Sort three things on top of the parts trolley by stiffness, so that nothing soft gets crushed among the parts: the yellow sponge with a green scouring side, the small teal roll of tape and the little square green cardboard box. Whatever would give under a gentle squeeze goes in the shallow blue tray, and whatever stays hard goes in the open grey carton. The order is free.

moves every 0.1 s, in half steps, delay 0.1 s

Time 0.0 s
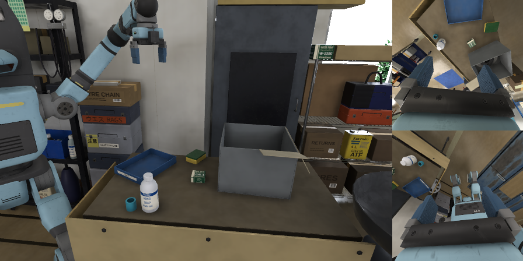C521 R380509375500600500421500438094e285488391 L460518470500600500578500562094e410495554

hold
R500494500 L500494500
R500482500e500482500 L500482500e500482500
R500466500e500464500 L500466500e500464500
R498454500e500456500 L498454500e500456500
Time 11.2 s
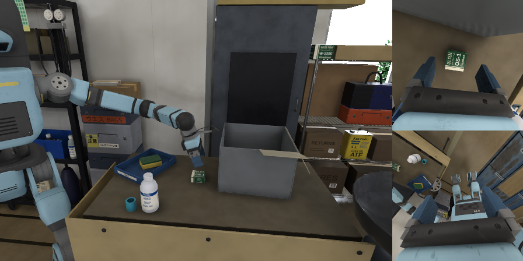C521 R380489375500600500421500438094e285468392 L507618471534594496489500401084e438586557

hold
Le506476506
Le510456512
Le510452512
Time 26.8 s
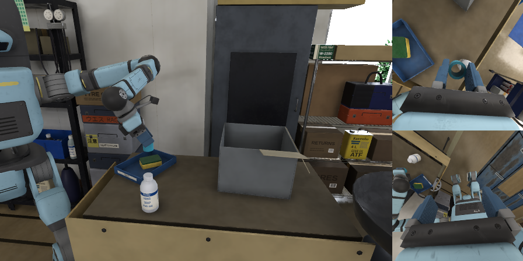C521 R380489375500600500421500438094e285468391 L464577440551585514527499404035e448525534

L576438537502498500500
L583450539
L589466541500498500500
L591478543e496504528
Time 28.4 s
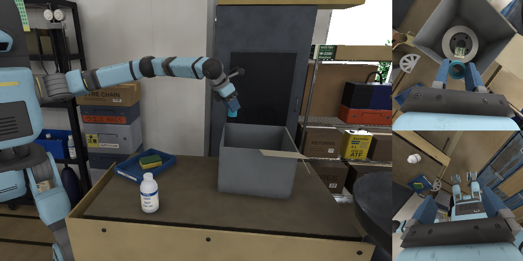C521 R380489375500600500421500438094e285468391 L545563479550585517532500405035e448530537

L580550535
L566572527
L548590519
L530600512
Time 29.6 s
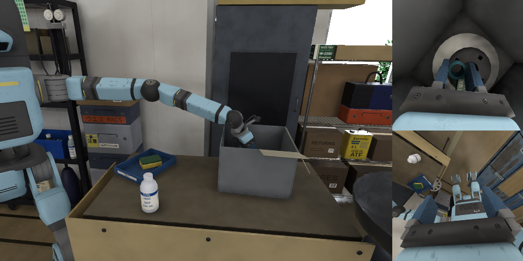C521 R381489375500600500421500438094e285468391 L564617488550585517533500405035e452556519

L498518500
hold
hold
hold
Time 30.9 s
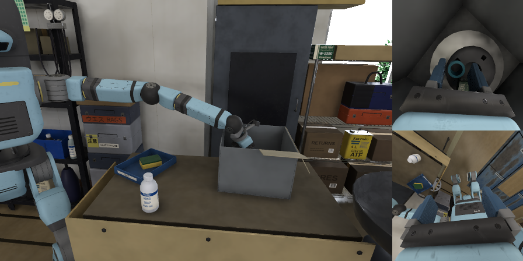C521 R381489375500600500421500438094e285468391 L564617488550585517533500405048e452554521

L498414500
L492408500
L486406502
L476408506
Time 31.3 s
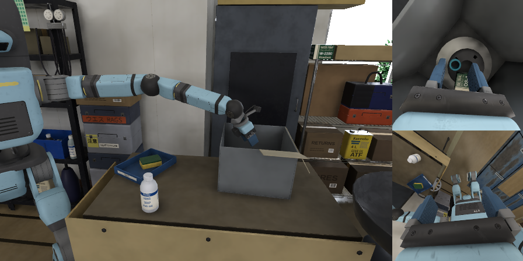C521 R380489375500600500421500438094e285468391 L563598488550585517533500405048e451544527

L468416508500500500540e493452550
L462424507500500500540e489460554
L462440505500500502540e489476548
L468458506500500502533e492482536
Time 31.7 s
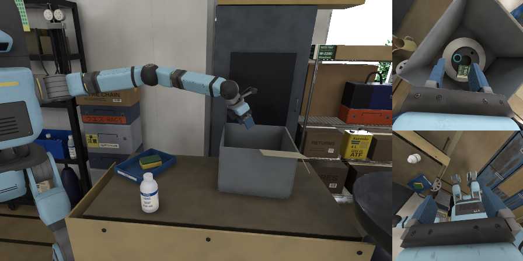C521 R380489375500600500421500438094e285468391 L555579490551585517532500405071e449536539

L480476502e494490522
L492492502
hold
hold
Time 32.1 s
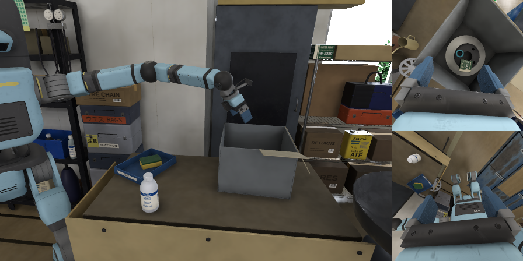C521 R380489375500600500421500438094e285468391 L552575490550585517532500405094e448535542

hold
hold
hold
hold
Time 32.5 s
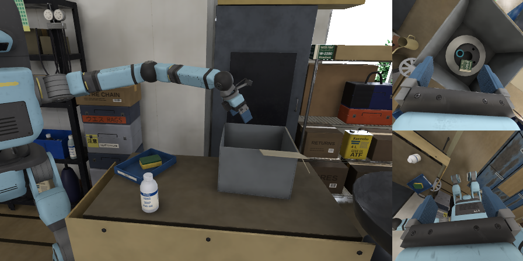C521 R380489375500600500421500438094e285468391 L552575490550585517532500405094e448535542

hold
hold
hold
hold
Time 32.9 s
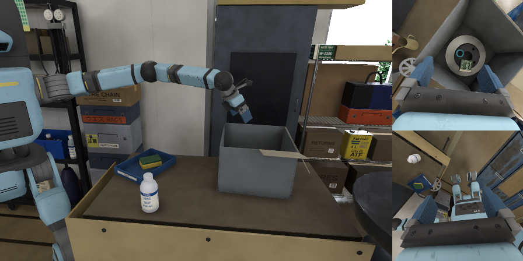C521 R380489375500600500421500438094e285468391 L552575490550585517532500405094e448535542

done
